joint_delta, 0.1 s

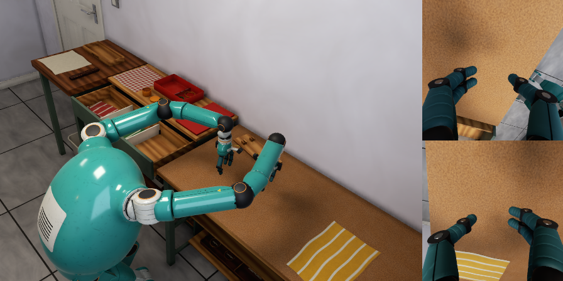R joints 116 64 -71 65 98 -99 3, 629 -286 938, -1 5 -100, 90 43 1, 56, tips 0 -37 145, 12 36 147, -12 35 147. L joints 130 24 -77 64 101 -91 96, 542 -101 935, 3 -5 -100, -89 -46 0, 55, tips 0 36 145, 12 -35 147, -12 -36 147. Torso joints 368. Base. Camera -315 -1074 2082, 49 62 -61, 81 -59 5

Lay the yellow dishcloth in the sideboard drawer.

R501498499498499499500499t500500500i500499500m500499500 L499501500500500500499501t500500501i500500500m500501500 B500497498
